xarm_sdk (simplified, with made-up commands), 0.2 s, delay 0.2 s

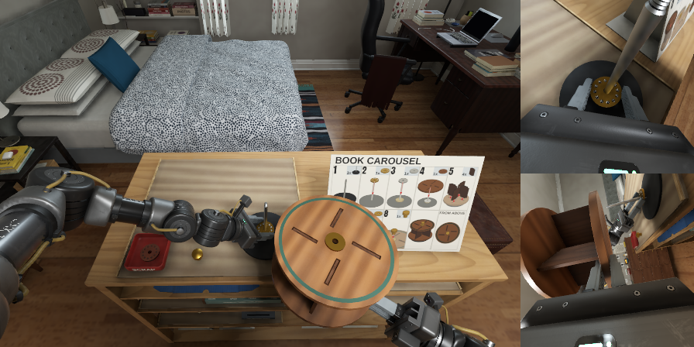R 331 -170 194, 45 89 1, 1 1 -100, 12. L 543 51 53, 47 -60 -64, -79 -62 0, 53. Camera 130 10 735, 68 9 -73, 13 -99 0
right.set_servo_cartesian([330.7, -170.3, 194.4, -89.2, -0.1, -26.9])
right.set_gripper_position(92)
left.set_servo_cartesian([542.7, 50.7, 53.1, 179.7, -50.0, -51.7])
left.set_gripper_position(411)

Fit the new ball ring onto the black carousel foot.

right.set_servo_cartesian([330.6, -169.7, 196.5, -87.9, -0.1, -27.0])
right.set_gripper_position(0)
left.set_servo_cartesian([542.7, 51.6, 40.7, 179.7, -50.0, -51.6])
left.set_gripper_position(558)
